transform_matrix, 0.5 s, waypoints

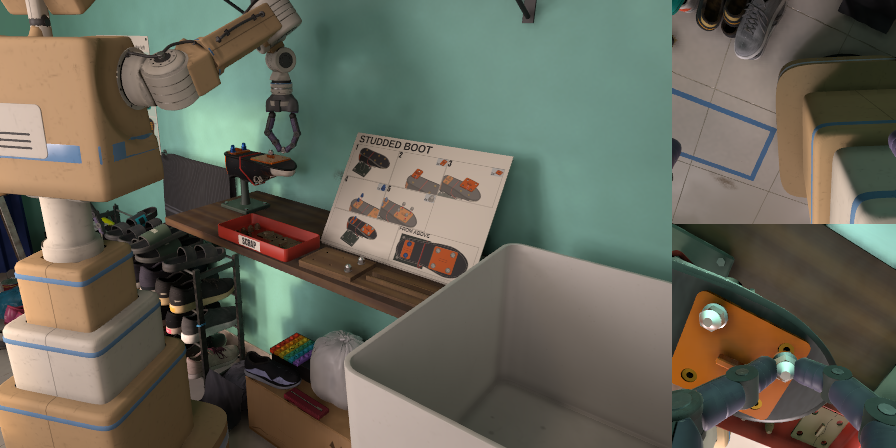R 459 -347 955, -1 0 -100, 1 -100 0, 7, tips 0 -12 145, 0 12 146. L 272 218 727, 0 0 -100, 0 -100 0, 126, tips 0 75 146, 0 -74 147. Base. Camera -911 -860 1269, 91 24 -35, 26 -97 0
right matrix: 1.000 0.005 -0.009 0.459 0.005 -1.000 -0.002 -0.347 -0.009 0.002 -1.000 0.955; gripper: 0.007; thumb: 0.000 -0.012 0.145; index: 0.000 0.012 0.146
left matrix: 1.000 0.000 -0.002 0.272 0.000 -1.000 0.001 0.218 -0.002 -0.001 -1.000 0.727; gripper: 0.126; thumb: 0.000 0.075 0.146; index: 0.000 -0.074 0.147
base: 0.000 0.000 0.000

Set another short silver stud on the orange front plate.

right matrix: 1.000 0.009 0.004 0.462 0.009 -1.000 -0.003 -0.348 0.004 0.003 -1.000 0.951; gripper: 0.000; thumb: 0.000 0.008 0.135; index: 0.000 -0.017 0.129
left matrix: 1.000 0.000 -0.003 0.272 0.000 -1.000 0.000 0.218 -0.003 0.000 -1.000 0.727
